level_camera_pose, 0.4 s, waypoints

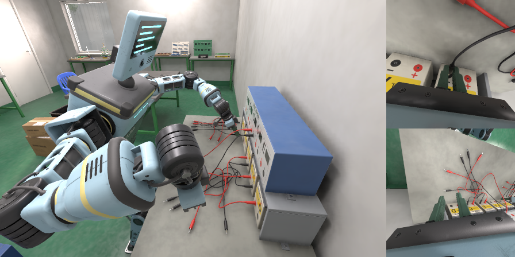R -12 378 304, 8 94 33, -25 -30 92, 28. L 262 600 947, 52 85 -9, 14 2 99, 11. Base. Camera 1444, -1 51 86, 100 3 0
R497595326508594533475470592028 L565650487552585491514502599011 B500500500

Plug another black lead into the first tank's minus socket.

R497594326 L570650486552585491514502599000
